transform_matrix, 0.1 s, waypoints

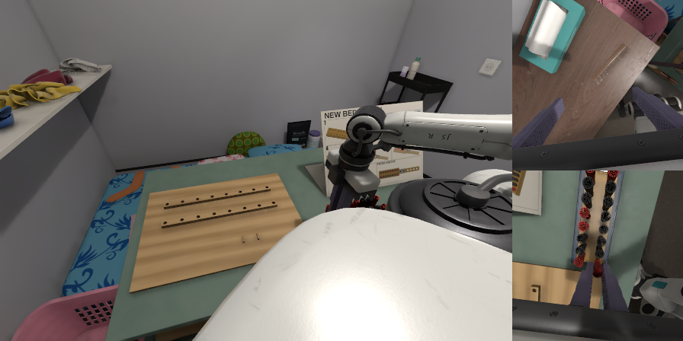R 161 -502 869, 0 0 -100, -76 65 0, 16. L 491 385 1043, 0 0 -100, 0 -100 0, 128. Base. Head -55 38. Camera 119 -71 1311, 45 -65 -62, -82 -57 0
right matrix: -0.650 -0.760 -0.003 0.161 -0.760 0.650 0.002 -0.502 0.001 0.004 -1.000 0.869; gripper: 0.016
left matrix: 1.000 0.000 0.000 0.491 0.000 -1.000 0.000 0.385 0.000 0.000 -1.000 1.043; gripper: 0.128
base: 0.000 0.000 0.000
head: -0.960 0.664

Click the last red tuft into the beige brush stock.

right matrix: -0.651 -0.759 -0.007 0.161 -0.759 0.651 -0.006 -0.502 0.009 0.002 -1.000 0.867; gripper: 0.006
head: -0.954 0.664
